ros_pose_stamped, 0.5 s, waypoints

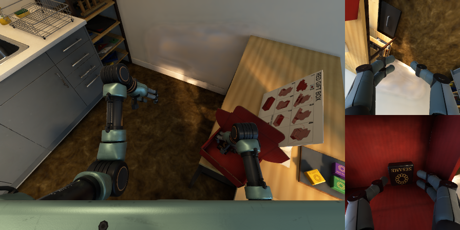R 422 -267 863, 19 -4 -98, 69 71 11, 62, tips 0 -41 146, 12 39 147, -12 39 147. L 576 106 1030, 28 -34 -90, 11 94 -33, 33, tips 0 26 145, 12 -24 147, -12 -25 147. Base. Head 0 57. Camera 123 -1 1606, 54 0 -84, 0 -100 0
right_pose: {position: {x: 0.4219, y: -0.2666, z: 0.8633}, orientation: {x: 0.379, y: 0.921, z: 0.019, w: 0.094}}
right_gripper: {position: 0.0623}
right_thumb: {thumb_x: 0.0000, thumb_y: -0.0407, thumb_z: 0.1456}
right_index: {index_x: 0.0115, index_y: 0.0386, index_z: 0.1466}
right_middle: {middle_x: -0.0115, middle_y: 0.0388, middle_z: 0.1466}
left_pose: {position: {x: 0.5761, y: 0.1056, z: 1.0298}, orientation: {x: 0.032, y: 0.973, z: -0.172, w: 0.147}}
left_gripper: {position: 0.0331}
left_thumb: {thumb_x: 0.0000, thumb_y: 0.0258, thumb_z: 0.1453}
left_index: {index_x: 0.0115, index_y: -0.0242, index_z: 0.1468}
left_middle: {middle_x: -0.0115, middle_y: -0.0246, middle_z: 0.1466}
base: {forward: 0.0000, left: 0.0000, turn_left: 0.000}
head: {pan: 0.000, tilt: 0.999}

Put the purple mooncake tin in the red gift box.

right_pose: {position: {x: 0.3859, y: -0.2863, z: 0.9550}, orientation: {x: 0.371, y: 0.927, z: 0.009, w: 0.055}}
right_gripper: {position: 0.0622}
right_thumb: {thumb_x: 0.0000, thumb_y: -0.0397, thumb_z: 0.1456}
right_index: {index_x: 0.0115, index_y: 0.0390, index_z: 0.1467}
right_middle: {middle_x: -0.0115, middle_y: 0.0392, middle_z: 0.1466}
left_pose: {position: {x: 0.5763, y: 0.1062, z: 1.0296}, orientation: {x: 0.032, y: 0.973, z: -0.173, w: 0.148}}
left_gripper: {position: 0.0338}
left_thumb: {thumb_x: 0.0000, thumb_y: 0.0258, thumb_z: 0.1454}
left_index: {index_x: 0.0115, index_y: -0.0246, index_z: 0.1468}
left_middle: {middle_x: -0.0115, middle_y: -0.0243, middle_z: 0.1469}
head: {pan: -0.001, tilt: 0.999}
